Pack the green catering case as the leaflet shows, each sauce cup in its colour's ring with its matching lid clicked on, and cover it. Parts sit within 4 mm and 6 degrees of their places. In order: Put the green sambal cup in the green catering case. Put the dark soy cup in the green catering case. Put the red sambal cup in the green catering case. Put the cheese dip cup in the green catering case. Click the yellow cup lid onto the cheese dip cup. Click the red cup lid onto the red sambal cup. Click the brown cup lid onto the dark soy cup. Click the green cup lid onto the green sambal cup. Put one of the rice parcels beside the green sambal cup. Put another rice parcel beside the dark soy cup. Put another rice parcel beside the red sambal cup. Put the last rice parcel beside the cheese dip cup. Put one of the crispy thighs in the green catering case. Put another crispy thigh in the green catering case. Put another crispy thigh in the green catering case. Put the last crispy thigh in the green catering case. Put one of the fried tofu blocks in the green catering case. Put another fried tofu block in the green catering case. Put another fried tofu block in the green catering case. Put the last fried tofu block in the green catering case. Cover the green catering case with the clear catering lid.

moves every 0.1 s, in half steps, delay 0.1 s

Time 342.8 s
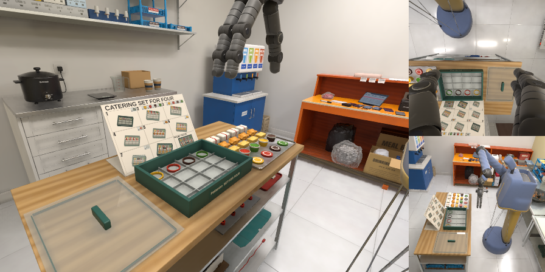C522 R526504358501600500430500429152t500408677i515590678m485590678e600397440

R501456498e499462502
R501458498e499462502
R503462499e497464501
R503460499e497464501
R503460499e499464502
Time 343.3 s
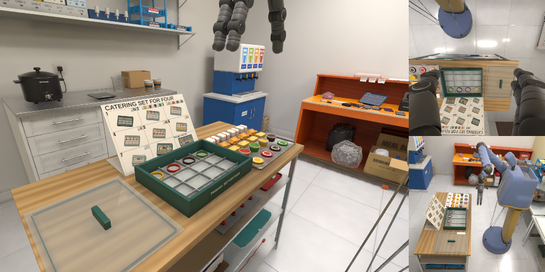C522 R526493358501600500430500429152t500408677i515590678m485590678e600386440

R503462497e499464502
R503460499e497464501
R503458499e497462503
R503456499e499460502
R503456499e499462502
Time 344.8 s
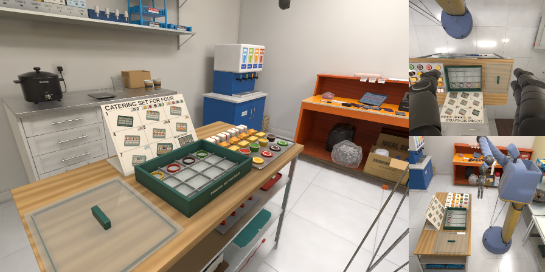C522 R526472358501600500430500429152t500408677i515590678m485590678e599365440

B501506500
B503514500
B505523500
B507532500
B508539501
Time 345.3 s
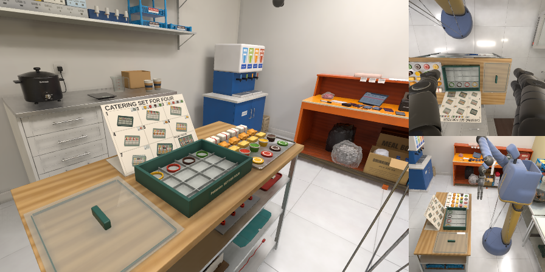C522 R518472353500600499430500429152t500408677i515590678m485590678e590365434

B510546501
B511552500
B512556500
B512558501
B512560501
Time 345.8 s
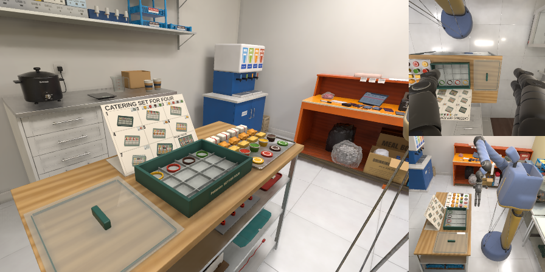C522 R493472336500600500430500429152t500408677i515590678m485590678e565365418

B513561501
B513560501
B512557500
B511553500
B510548501
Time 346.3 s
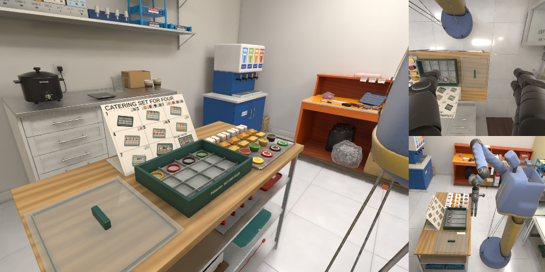C522 R465472317501600500430500429152t500408677i515590678m485590678e538365400

B509542501
B507535500
B505526500
B504517500
B502508500
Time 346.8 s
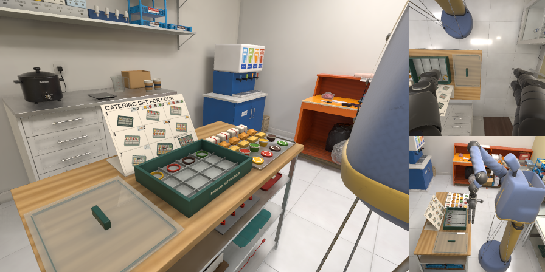C522 R450472307501600500430501428152t500408677i515590678m485590678e524365391

hold
hold
hold
hold
R509510511500498500500t500501500i500499500m500499500
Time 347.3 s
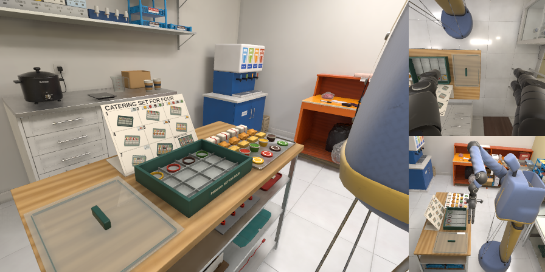C522 R451472308501600500430500428152t500408677i515590678m485590678e523365390

R522520532t500510500i500490500m500490500
R536530553500496500500t500512500i500488500m500488500
R546538567500494500500t500511499i500489499m500489499
R555548580501494498500t500508499i500490499m500490499e528516580
R560554590503492499500t500507500i500489500m500489500
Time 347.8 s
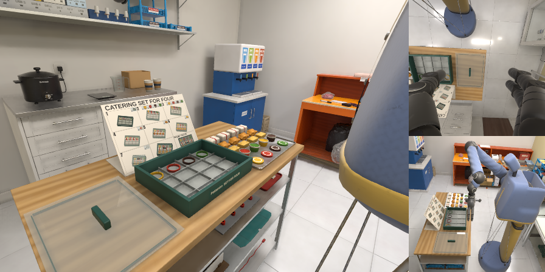C522 R460482323501600500433500425130t500422677i515575678m485575678e527369407

R565558593503492499500t500506500i500488500m500488500
R565560593501492498500t500506500i500488500m500488500e541528592
R563560595503492499500t500507500i500488500m500488500e544526587
R563560595503492499500t500508500i500488500m500488500e546530583
R563560595503492499500t500508500i500488500m500488500e548532582
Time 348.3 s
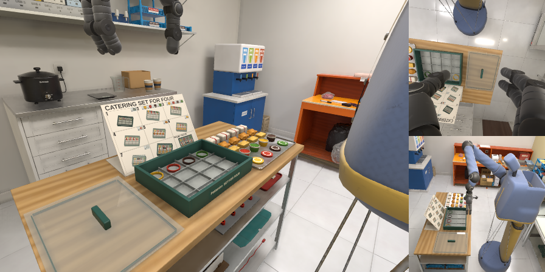C522 R476498348501600501439501421105t500432677i515559678m485559678e537374427

R563560595503492499500t500509500i500488500m500488500e551532579
R563560595503492497500t500509500i500488500m500488500e554534575
R563562593503492497500t500510500i500495500m500495500e558538577
R562560592503490499500t500510500i500495500m500495500e562538571
R561560594503490499500t500510500i500496500m500496500e566538571
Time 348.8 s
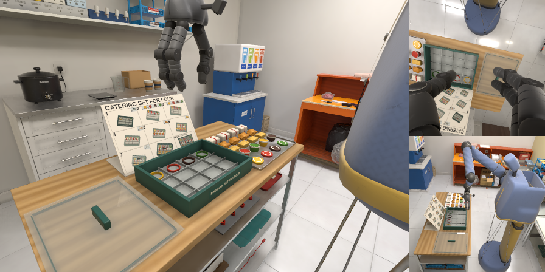C522 R494515375502600502446503416076t500445677i515544678m485544678e552384450

R563560593503492499500t500511500e569542567
R563560593503492499500t500506499i500494499m500494499e574544567
R563558593503492499500t500502500i500499500m500499500e577546562
R563558593504492499500t500505500i500497500m500497500e580548558
R562560592504492499500t500502500i500502500m500502500e583546555
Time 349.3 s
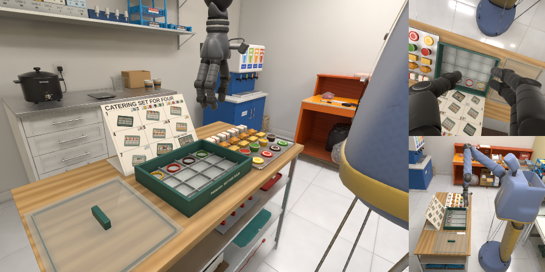C522 R513535406502600503454504411060t500456677i515539678m485539678e578398472

R561560594503492499500e588550552
R563560595503492499500i500502500m500502500e594552548
R563560595504492499500e596550542
R563560595504492499500e599552539
R562558592504492501500e597550530
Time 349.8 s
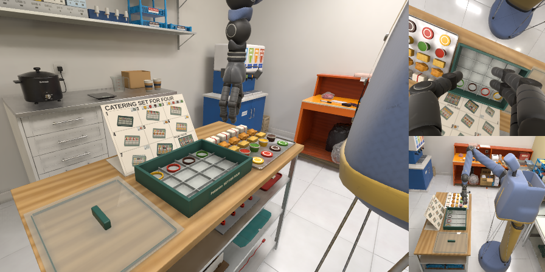C522 R531553433503600504461505408060t500458676i515540678m485540678e604411484

R562558592504492501500e597548524
R563560595503492499500e598548520
R563560595503492499500e595550517
R561558594504492499500e593544512
R561558594504492501500e584542505
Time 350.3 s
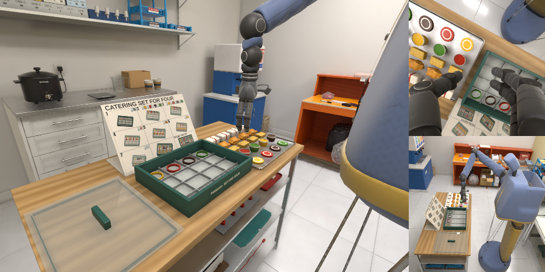C522 R549570460503600506469506405060t500458676i515540678m485540678e630424489

R558556591504492501500e593558504
R556552589504492501500e592570501
R559554587504494499500e582562498
R551548579504494499500e573562495
R543540565504494501500e574574491
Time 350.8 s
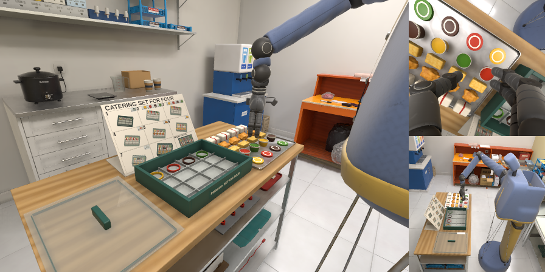C522 R565586485502600507476508403060t500458676i515540678m485540678e652440489

R532530552502496501500e564568490
R524520537502498501500e542550492
R513510519e527528494
R503500505
hold
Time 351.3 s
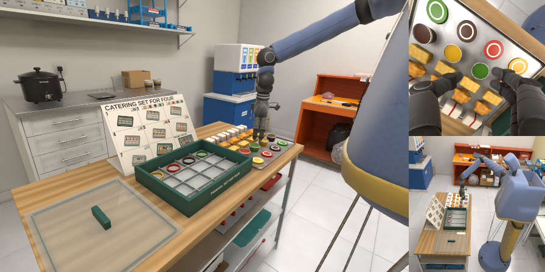C522 R571592494502600508478508403060t500458676i515540678m485540678e662450487

hold
hold
hold
hold
R498496493
R498494493
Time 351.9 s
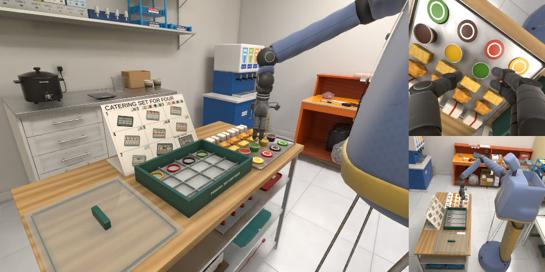C522 R570592494502600508478508403060t500458676i515540678m485540678e662451487

hold
hold
R499500496
R497516497
R493536496
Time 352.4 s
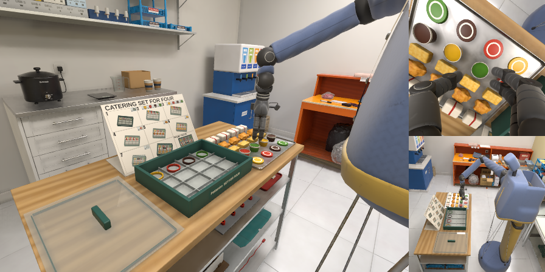C522 R570592494502600508478508403060t500458676i515540678m485540678e662451487

R491550495
R491554495e487548502
R495544496502498501500e494544500
R501528496
R501510496
